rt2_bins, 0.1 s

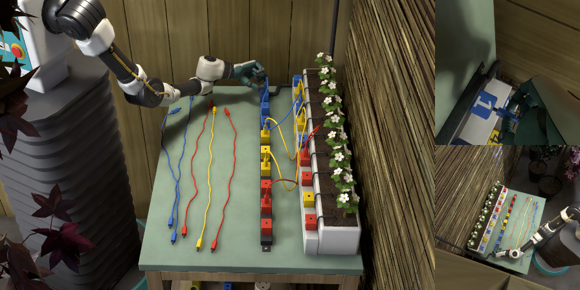R 537 -474 76, -2 -94 -34, 100 0 -5, 0, tips 17 37 106, 18 59 109, 6 45 63, -10 43 57, -22 42 51. Base. Camera -976 -1199 1242, 65 40 -65, 50 -86 -4

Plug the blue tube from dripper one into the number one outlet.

0 128 128 128 128 128 128 254 128 128 128 128 128 128 128 128 128 128 128 128 128 128 128 128 128 128
